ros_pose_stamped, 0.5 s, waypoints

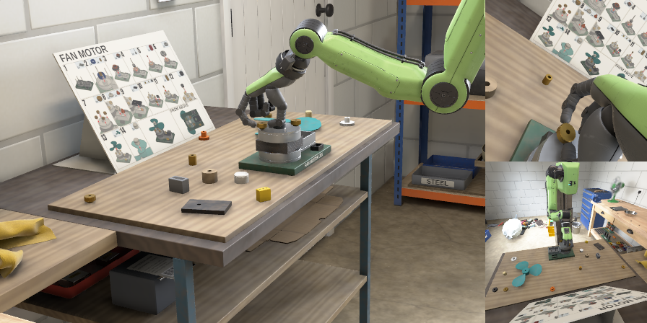R 558 -256 99, 0 0 -100, 94 -33 0, 11, tips 12 29 107, 26 65 109, 6 44 70, -10 42 62. Base. Camera 186 1241 491, 26 -92 -29, -96 -26 -4
pose: {position: {x: 0.5584, y: -0.2557, z: 0.0989}, orientation: {x: 0.815, y: 0.580, z: 0.002, w: 0.000}}
gripper: {position: 0.0110}
thumb: {thumb_x: 0.0116, thumb_y: 0.0289, thumb_z: 0.1067}
index: {index_x: 0.0263, index_y: 0.0654, index_z: 0.1089}
middle: {middle_x: 0.0063, middle_y: 0.0443, middle_z: 0.0697}
ring: {ring_x: -0.0102, ring_y: 0.0416, ring_z: 0.0620}
base: {forward: 0.0000, left: 0.0000, turn_left: 0.000}

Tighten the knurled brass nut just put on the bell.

pose: {position: {x: 0.5585, y: -0.2560, z: 0.0993}, orientation: {x: 0.815, y: 0.579, z: 0.001, w: 0.001}}
gripper: {position: 0.0000}
thumb: {thumb_x: 0.0113, thumb_y: 0.0381, thumb_z: 0.1057}
index: {index_x: 0.0263, index_y: 0.0542, index_z: 0.1067}
middle: {middle_x: 0.0063, middle_y: 0.0443, middle_z: 0.0690}
ring: {ring_x: -0.0102, ring_y: 0.0416, ring_z: 0.0621}
